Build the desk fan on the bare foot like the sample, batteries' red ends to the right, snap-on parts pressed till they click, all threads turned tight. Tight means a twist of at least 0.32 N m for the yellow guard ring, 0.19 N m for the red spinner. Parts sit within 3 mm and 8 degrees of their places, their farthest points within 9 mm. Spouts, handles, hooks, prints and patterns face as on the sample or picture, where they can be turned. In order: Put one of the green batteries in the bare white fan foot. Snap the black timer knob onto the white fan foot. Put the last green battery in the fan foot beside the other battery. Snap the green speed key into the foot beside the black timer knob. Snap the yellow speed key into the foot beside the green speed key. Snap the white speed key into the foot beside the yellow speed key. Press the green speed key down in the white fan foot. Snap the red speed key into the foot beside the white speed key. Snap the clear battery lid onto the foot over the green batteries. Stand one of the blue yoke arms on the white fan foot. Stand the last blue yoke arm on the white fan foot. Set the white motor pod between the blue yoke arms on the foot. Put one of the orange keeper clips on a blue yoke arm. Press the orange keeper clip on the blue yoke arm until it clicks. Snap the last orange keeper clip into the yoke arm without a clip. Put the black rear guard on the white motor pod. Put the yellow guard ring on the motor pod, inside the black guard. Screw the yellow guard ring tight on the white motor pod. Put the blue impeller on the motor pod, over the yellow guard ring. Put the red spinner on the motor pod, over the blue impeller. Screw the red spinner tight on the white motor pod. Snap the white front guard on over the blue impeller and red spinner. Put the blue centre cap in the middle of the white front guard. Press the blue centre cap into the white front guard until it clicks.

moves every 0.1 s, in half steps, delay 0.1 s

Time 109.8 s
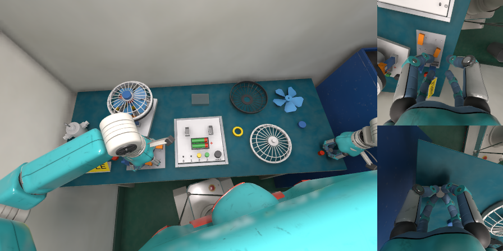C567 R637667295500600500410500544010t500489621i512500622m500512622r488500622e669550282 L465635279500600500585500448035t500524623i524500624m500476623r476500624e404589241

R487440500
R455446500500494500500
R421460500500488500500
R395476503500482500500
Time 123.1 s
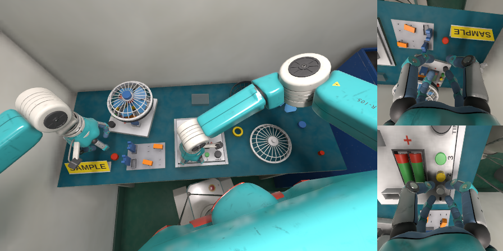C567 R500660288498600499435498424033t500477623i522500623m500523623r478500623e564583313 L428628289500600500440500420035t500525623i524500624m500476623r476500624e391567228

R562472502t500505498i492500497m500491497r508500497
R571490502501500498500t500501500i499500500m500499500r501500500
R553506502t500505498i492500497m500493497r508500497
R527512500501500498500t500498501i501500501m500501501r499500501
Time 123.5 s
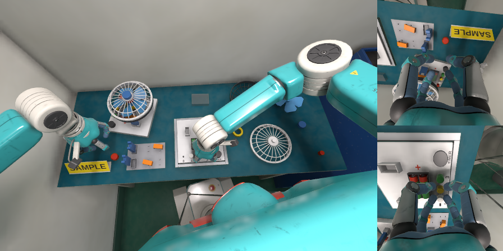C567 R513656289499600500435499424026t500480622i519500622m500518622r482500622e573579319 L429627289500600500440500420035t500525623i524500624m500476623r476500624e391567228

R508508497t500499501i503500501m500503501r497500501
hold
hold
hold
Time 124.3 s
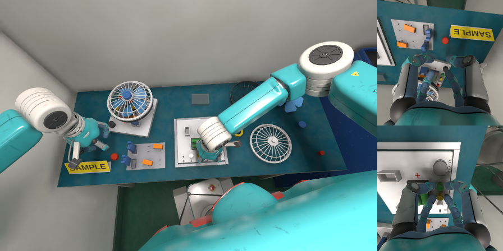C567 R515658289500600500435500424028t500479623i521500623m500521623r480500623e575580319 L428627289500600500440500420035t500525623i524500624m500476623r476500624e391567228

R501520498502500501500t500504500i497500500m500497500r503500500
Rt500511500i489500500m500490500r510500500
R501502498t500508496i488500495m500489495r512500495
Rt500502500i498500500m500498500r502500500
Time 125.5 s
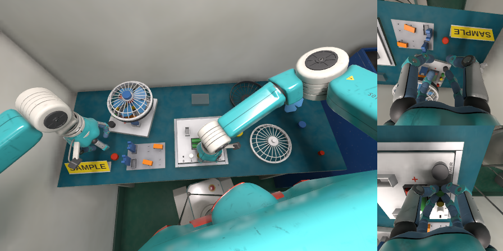C567 R515663289500600501434501425010t500488622i512500622m500512621r488500621e575583318 L429628289500600500440500420035t500525623i524500624m500476623r476500624e391567228

hold
hold
hold
hold
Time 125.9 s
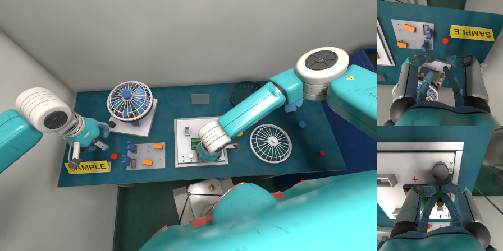C567 R515663289500600501434501425010t500488622i512500622m500512621r488500622e575583318 L428628289500600500440500420035t500525623i524500624m500476623r476500624e391567228

R499494497
Rr534500469
hold
Rm500467471r534500470
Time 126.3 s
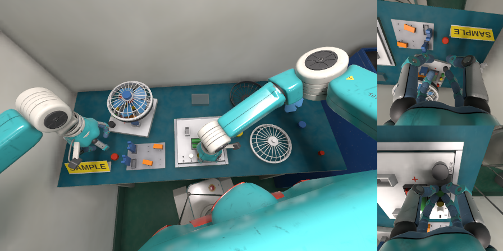C567 R515663289500600501434501425010t500488622i512500622m500512621r488500621e575583318 L428628289500600500440500420035t500525623i524500624m500476623r476500624e391567228

hold
hold
R501492498
hold
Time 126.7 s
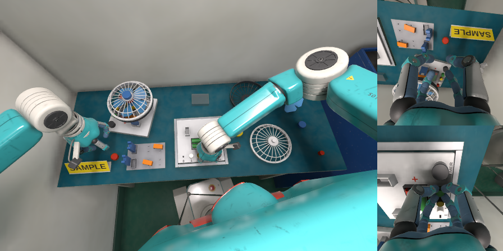C567 R515663289500600501434501425010t500488622i512500622m500512621r488500622e575583318 L429628289500600500440500420035t500525623i524500624m500476623r476500624e391567228

hold
hold
hold
R499496497
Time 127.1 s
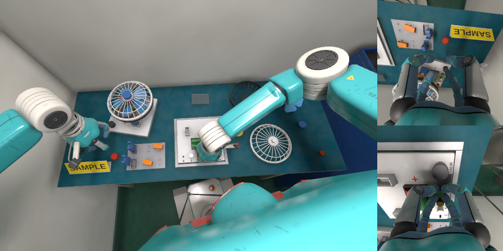C567 R515663289499600501434500425010t500488622i512500622m500512621r488500622e575583318 L428628289500600500440500420035t500525623i524500624m500476623r476500624e391567228

hold
R501496498
hold
hold
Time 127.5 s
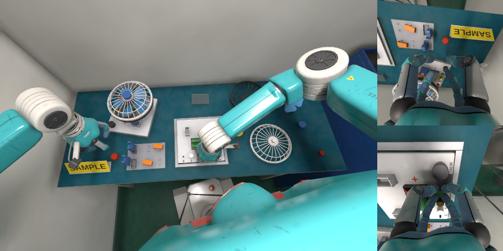C567 R515663289500600501434500425010t500488622i512500622m500512621r488500622e575583318 L429628289500600500440500420035t500525623i524500624m500476623r476500624e391567228

Rt500514491i480500487m500480487r520500487
Rt500499500i499500500m500499500r501500500
Rt500499500i501500500m500501500r499500500
Rt500498500i502500500m500502500r498500500
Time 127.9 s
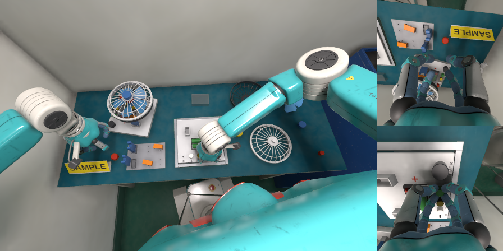C567 R515663289499600501434500425013t500486623i513500623m500513622r487500622e575583318 L428628289500600500440500420035t500525623i524500624m500476623r476500624e391567228

Rt500497499i503500499m500503499r497500499
R500496500t500494500i507500500m500507500r493500500
Rt500494501m500508501r493500501
R501494498t500495501i506500501
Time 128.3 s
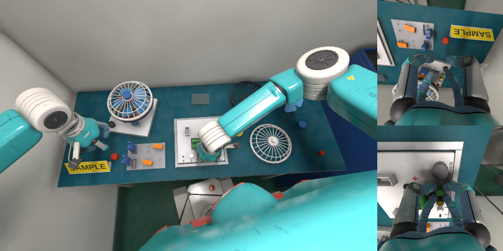C567 R515662289499600501434500425023t500481622i518500622m500518622r482500622e575583318 L428628289500600500440500420035t500525623i524500624m500476623r476500624e391567228

R501484498r497500501
R503472499
R513466502500502500500
R530466502r501500500
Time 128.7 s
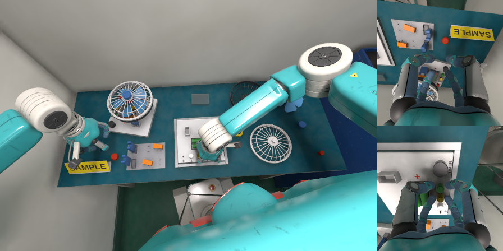C567 R515659289499600501434500425031t500478623i522500623m500522623r478500623e576581319 L428628289500600500440500420035t500525623i524500624m500476623r476500624e391567228

R561472508500508500500t500504499i495500499m500495499r506500498
R590482512500514500500t500502500i498500500m500499500r501500500e580478523
R613490515500524500500t500504499i494500498m500495499r506500498
R622494517500534500500t500499501i501500501m500501501r498500501
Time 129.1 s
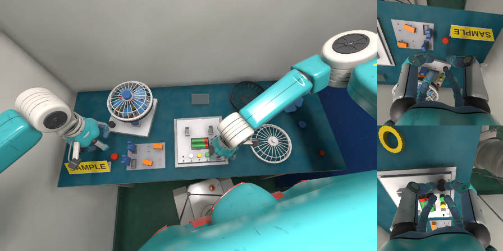C567 R530654291499600501428500430027t500480623i520500622m500520622r481500622e587577323 L428627289500600500440500420035t500525623i524500624m500476623r476500624e391567228

R622494515500544500500 L501498498
R621494514498550499500
R622496512498554499500
R621496510500558500500
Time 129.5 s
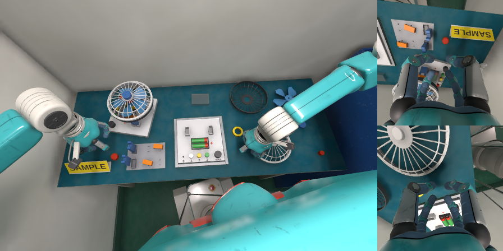C567 R556653295499600501409499458028t500479624i520500623m500520623r480500623e614574323 L428628289500600500440500420035t500525623i524500624m500476623r476500624e391567228

R622496504501558498500
R623494502499560497500
R621494496498558499500
R623496493500554500500
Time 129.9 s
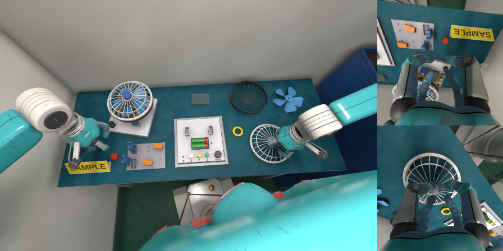C567 R583652296500600501400500501028t500479624i521500623m500521623r479500623e643568312 L429628289500600500440500420035t500525623i524500624m500476623r476500624e391567228

R623496491500548500500
R623496491500544500500
R623498491500536500500
R618504493501526498500
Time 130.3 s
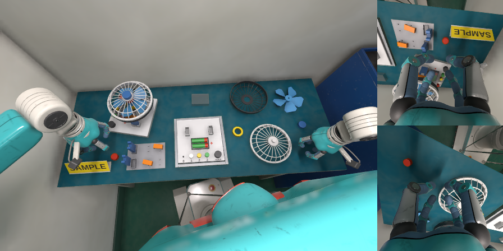C567 R606652294500600500405499532028t500479624i521500623m500521623r479500623e664555292 L429628289500600500440500420035t500525623i524500624m500476623r476500624e391567228

R599520494501516498500
R572534494500506500500
R538534497
R512528499
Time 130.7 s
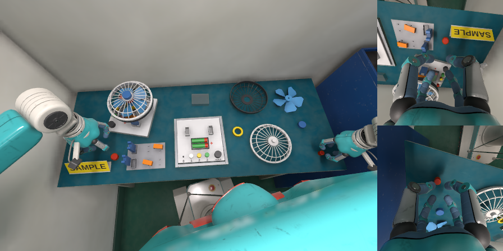C567 R627656292500600501410500544028t500479624i521500623m500521623r479500623e670546279 L429628289500600500440500420035t500525623i524500624m500476623r476500624e391567228

R500516500
hold
hold
hold
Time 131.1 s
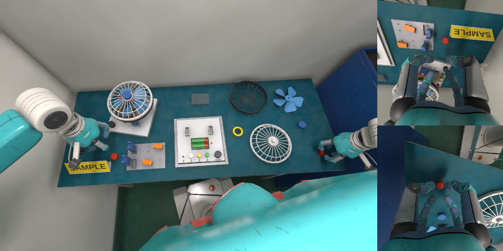C567 R629661292500600501410500544028t500479624i521500623m500521623r479500623e670549281 L429628289500600500440500420035t500525623i524500624m500476623r476500624e391567228

hold
hold
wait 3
R500500500
hold
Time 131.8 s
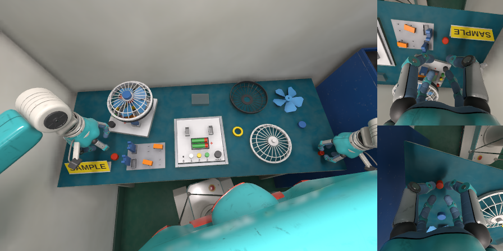C567 R629661292500600501410500544028t500479624i521500623m500521623r479500623e670549281 L429628289500600500440500420035t500525623i524500624m500476623r476500624e391567228

hold
hold
R501504498
R500512500
R501524503e493518519
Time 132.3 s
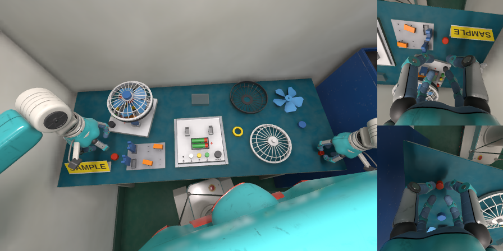C567 R629662293500600501410500544028t500479624i521500623m500521623r479500623e670549281 L428628289500600500440500420035t500525623i524500624m500476623r476500624e391567228

R501530503
R500526500501500498500
R501516498t500505500i495500500m500496500r504500500
R503506499t500512500i488500500m500488500r512500500
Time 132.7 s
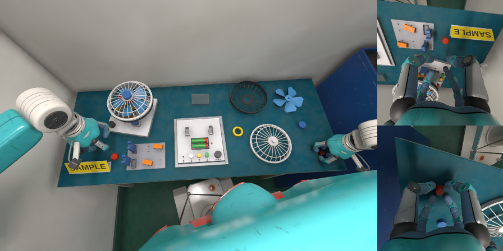C567 R629667293500600501410500544028t500479624i521500623m500521623r479500623e668554285 L429628289500600500440500420035t500525623i524500624m500476623r476500624e391567228

Rt500509496i488500495m500488495r512500495
Rt500503499i497500499m500497499r503500499
R498498499t500506497i491500496m500492496r508500496
Rt500517491i477500486m500477487r523500487
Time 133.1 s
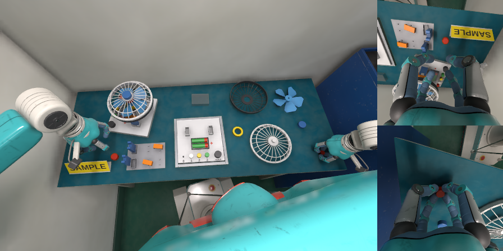C567 R629668293501600501410500544015t500486623i514500623m500514622r486500623e668555285 L429628289500600500440500420035t500525623i524500624m500476623r476500624e391567228

Rt500527482i464500471m500464472r535500472
Rt500531475i460500461m500460462r540500462
Rt500530476i461500462m500461463r539500463
Ri461500463m500462464r538500464
Rt500528477i462500464m500462465r537500465
Ri462500465m500462466r537500466
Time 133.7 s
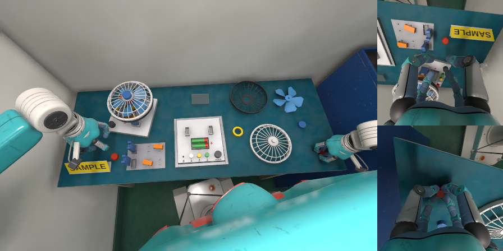C567 R629668293501600501410500544010t500489622i512500622m500513622r488500622e668555285 L429628289500600500440500420035t500525623i524500624m500476623r476500624e391567228

hold
R500496500
R500484500
R500470500
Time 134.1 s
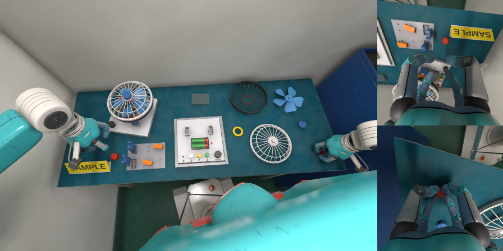C567 R629668293501600501410500544010t500489622i512500622m500513622r488500622e668555285 L429628289500600500440500420035t500525623i524500624m500476623r476500624e391567228

R498450499
R487440500500498500500
R455446504500494500500
R421462509498488499500
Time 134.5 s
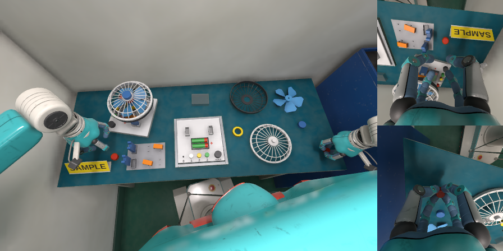C567 R627659293501600501410500544010t500489622i512500622m500513622r488500622e669548282 L429628289499600500440500420035t500525623i524500624m500476623r476500624e391567228

R394476514498482499500
R382486516500476500500
R377492516500468500500e432562593
R376494515500462500500e415558596
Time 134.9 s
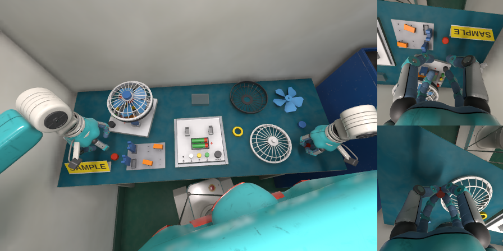C567 R607654296501600501405501532010t500489622i512500622m500513622r488500622e663555293 L429628289499600500440500420035t500525623i524500624m500476623r476500624e391567228

R376494515500458500500e405550591
R378494514499456502500e395542579
R380494511499454502500
R382492507500454500500
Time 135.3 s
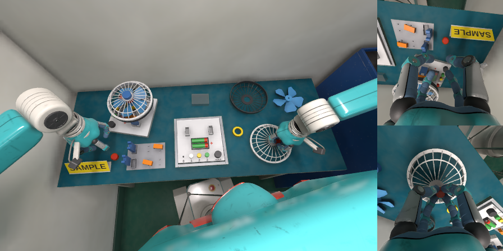C567 R580653300501600500400501502010t500489622i512500622m500513622r488500622e643567312 L429628289499600500440500420035t500525623i524500624m500476623r476500624e391568228

R378492501500452500500
R378494496500452500500
R380494488500454500500
R379492481501454503500
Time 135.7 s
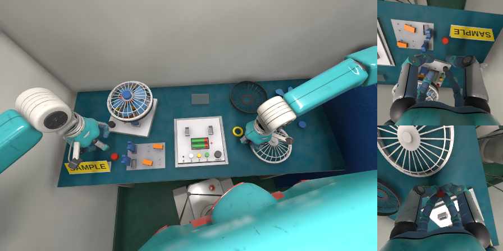C567 R551652300501600500407501463010t500489622i512500622m500513622r488500622e617572323 L428628289499600500440500420035t500525623i524500624m500476623r476500624e391567228

R379492477501458503500
R379494474500460500500e373502494
R380494471500464500500
R377494469499470502500
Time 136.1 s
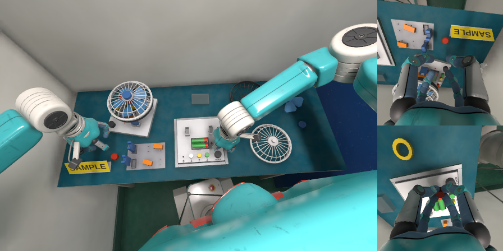C567 R528651296501600500421501439010t500489622i512500622m500513622r488500622e589574324 L429627289499600500440500420035t500525623i524500624m500476623r476500624e391567228

R378496471499478502500
R384502472502484501500
R403518475502490501500
R430532483
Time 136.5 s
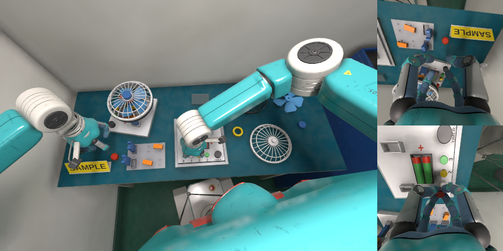C567 R499651290501600500434501425010t500489622i512500622m500513622r488500622e565576316 L428628289499600500440500420035t500525623i524500624m500476623r476500624e391567228

R464534491
R488528496
R500516500
hold
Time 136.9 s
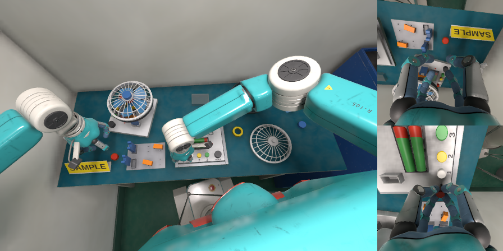C567 R492658288501600500434501425010t500489622i512500622m500513622r488500622e556581309 L429628289500600500440500420035t500525623i524500624m500476623r476500624e391567228

hold
hold
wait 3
R501500498
R499502497
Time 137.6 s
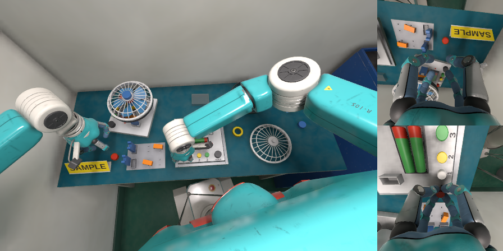C567 R492659288501600500434501425010t500489622i512500622m500513622r488500622e556581309 L428628289500600500440500420035t500525623i524500624m500476623r476500624e391567228

R500506496501500503500
R500506496
R502506496
R499506497
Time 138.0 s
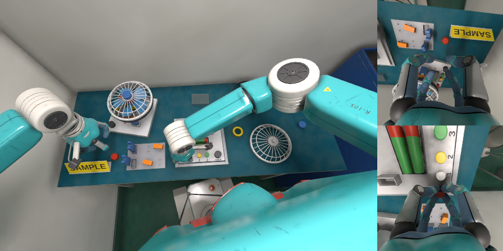C567 R492660288499600501434500425010t500489622i512500622m500513622r488500622e557582309 L428628289500600500440500420035t500525623i524500624m500476623r476500624e391567228

R501508498
R501510498t500528478i462501464m500462465r537501467
R501510498
R501510498
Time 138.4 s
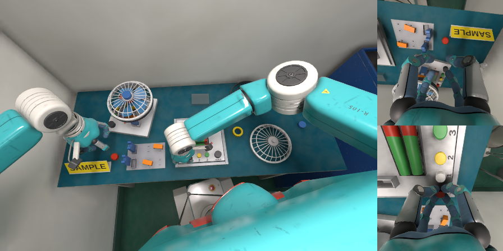C567 R492662288500600501434500425010t500489622i512500622m500513622r488500622e556583308 L428628289500600500440500420035t500525623i524500624m500476623r476500624e391567228

R501510498
R503512499
R502512501
R502516501
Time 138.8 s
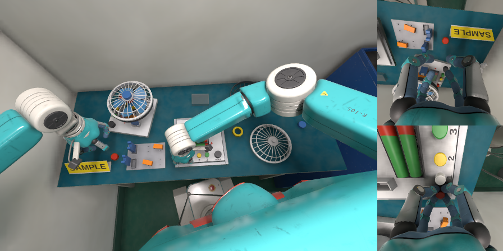C567 R492664288499600501434500425009t500490622i511500622m500512622r489500622e556584308 L429627289499600500440500420035t500525623i524500624m500476623r476500624e391567228

R503520499t500528477i462500464m500462464r538500464
R504526500
R504530500t500529477i461500463m500461463r538500463
R500498500
R502498501
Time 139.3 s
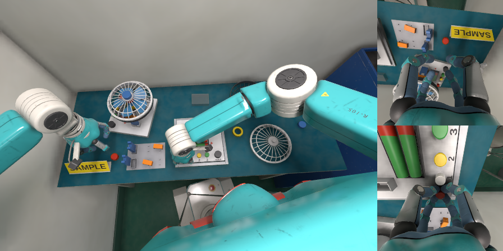C567 R492664288499600501434500425009t500490621i511500622m500512622r489500622e556585308 L429627289499600500440500420035t500525623i524500624m500476623r476500624e391567228

hold
hold
hold
hold
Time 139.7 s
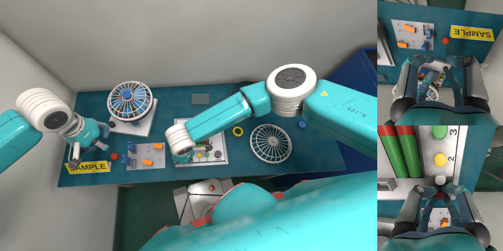C567 R492664288500600501434500425009t500490622i511500622m500512622r489500622e557585308 L429628289500600500440500420035t500525623i524500624m500476623r476500624e391567228

Rt500524482i466500472m500466472r533500472
R503498499t500510495i485500492m500485492r515500492
Rt500499500i500500501m500500501r499500500
Rt500498500i502500500m500501500r499500500
Rt500498499i502500499m500502499r498500499
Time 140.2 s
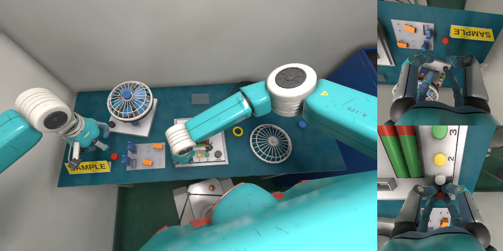C567 R492664288500600501434500425012t500488622i512500623m500513623r487500623e557585308 L428628289500600500440500420035t500525623i524500624m500476623r476500624e391567228

Rt500497499i503500499m500503499r497500499
Rt500492500i509500500m500508500r492500500
Rt500490501i511500501m500510501r490500501
Rt500490501i511500501m500510501r491500501
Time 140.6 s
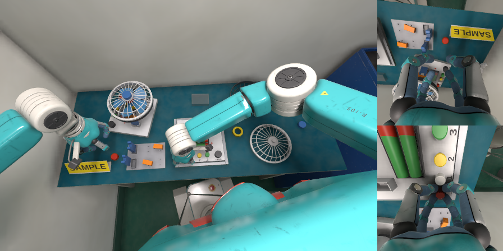C567 R492664288500600501434500425019t500484621i516500622m500517622r483500622e557585308 L428628289500600500440500420035t500525623i524500624m500476623r476500624e391567228

Rt500491502i509500502m500509502r493500502
Rt500495501i505500501m500504501
Rt500503500i495500499m500494499r505500499
Rt500513495i483500493m500482493r517500493
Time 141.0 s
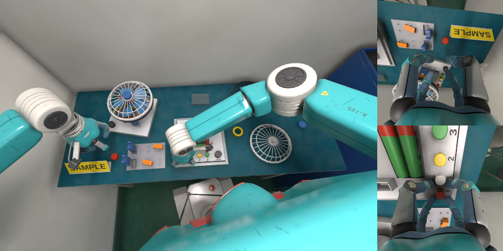C567 R492664288499600501434500425037t500475623i525500622m500525623r476500623e557585308 L429628289500600500440500420035t500525623i524500624m500476623r476500624e391567228

Rt500520491i472500486m500472486r527500486
Rt500517491r523500487
Rt500490505i511500506m500510505r489500505
R502494501t500487506i514500506m500513505r487500505
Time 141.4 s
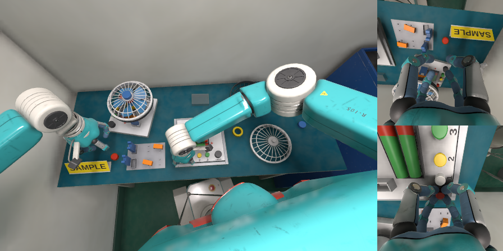C567 R492664288500600501434500425012t500488618i512500618m500513619r487500619e557585308 L428628289500600500440500420035t500525623i524500624m500476623r476500624e391567228

R502484501t500486506i515500506m500514505r485500505
R500472500t500495502i507500502m500509502r493500502
R503466508500506500500t500501500i501500500m500501500r499500500
R506464519500514500500t500499499i501500499m500501499r499500499
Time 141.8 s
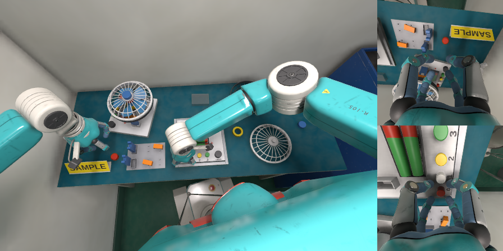C567 R493662288499600501434500425038t500475624i526500624m500526624r474500624e557583309 L428628289500600500440500420035t500525623i524500624m500476623r476500624e391567228

R509474531500538500500t500490499i510500499m500509499r491500499
R510486541502562501500t500481500i518500500m500517500r482500500
R511494544502582501500t500477500i524500500m500523500r477500500
R511496539502590501500t500483500r482500500
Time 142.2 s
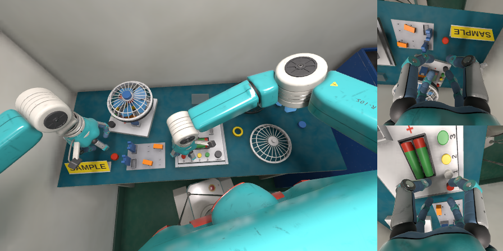C567 R494656294499600501416500445054t500466623i533500623m500533623r467500623e561581312 L428628289500600500440500420035t500525623i524500624m500476623r476500624e391567228

R511496535502594501500e517508506
R510496534502596501500e515504505
R509498531501594503500
R509498531501594503500
